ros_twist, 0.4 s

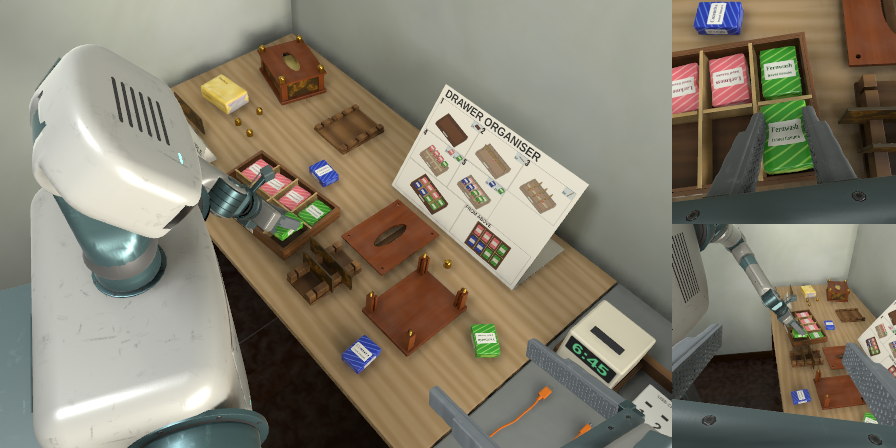R 387 -153 581, -22 91 -34, 97 19 -14, 128. L 313 539 76, 53 28 -80, 47 -88 0, 39. Base. Camera 134 -376 1205, 20 60 -78, 95 -31 0

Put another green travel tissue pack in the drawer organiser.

right_twist: {linear: {x: 0.002, y: 0.000, z: 0.000}, angular: {x: 0.00, y: 0.00, z: 0.00}}
right_gripper: {position: 0.128}
left_twist: {linear: {x: 0.015, y: 0.008, z: -0.049}, angular: {x: -0.20, y: 0.39, z: -0.01}}
left_gripper: {position: 0.039}
cmd_vel: {linear: {x: 0.000, y: 0.000}, angular: {z: 0.000}}
